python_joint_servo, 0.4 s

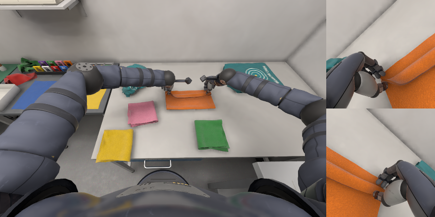R joints 68 48 -86 83 50 -50 48, 640 -278 868, -4 0 -100, 100 1 -4, 15, tips 16 31 125, 21 62 125, 4 61 125, -12 60 122, -28 62 109. L joints 83 5 -111 69 50 -56 84, 636 -38 868, 0 0 -100, -100 4 0, 15, tips 15 -32 125, 21 -61 125, 4 -62 125, -12 -61 121, -28 -62 109. Torso joints 733. Base. Head 0 56. Camera 121 0 1433, 56 0 -83, 0 -100 0
right.servo_j([1.181, 0.832, -1.493, 1.448, 0.876, -0.870, 0.843])
right.gripper.move(0.015)
right.move_thumb(0.016, 0.031, 0.125)
right.move_index(0.021, 0.062, 0.125)
right.move_middle(0.004, 0.061, 0.125)
right.move_ring(-0.012, 0.060, 0.122)
right.move_little(-0.028, 0.062, 0.109)
left.servo_j([1.441, 0.080, -1.940, 1.205, 0.879, -0.979, 1.459])
left.gripper.move(0.015)
left.move_thumb(0.015, -0.032, 0.125)
left.move_index(0.021, -0.061, 0.125)
left.move_middle(0.004, -0.062, 0.125)
left.move_ring(-0.012, -0.061, 0.121)
left.move_little(-0.028, -0.062, 0.109)
torso.move(0.733)
base.move(0.000, 0.000, 0.000)
head.move(-0.001, 0.976)

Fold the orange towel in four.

right.servo_j([1.170, 0.841, -1.484, 1.467, 0.811, -0.844, 0.887])
right.gripper.move(0.035)
right.move_thumb(0.015, 0.023, 0.125)
right.move_index(0.021, 0.071, 0.125)
right.move_middle(0.004, 0.071, 0.125)
right.move_ring(-0.012, 0.071, 0.122)
right.move_little(-0.027, 0.074, 0.109)
left.servo_j([1.444, 0.086, -1.948, 1.228, 0.807, -0.981, 1.515])
left.gripper.move(0.035)
left.move_thumb(0.015, -0.022, 0.125)
left.move_index(0.021, -0.071, 0.126)
left.move_middle(0.004, -0.072, 0.125)
left.move_ring(-0.012, -0.072, 0.122)
left.move_little(-0.027, -0.073, 0.109)
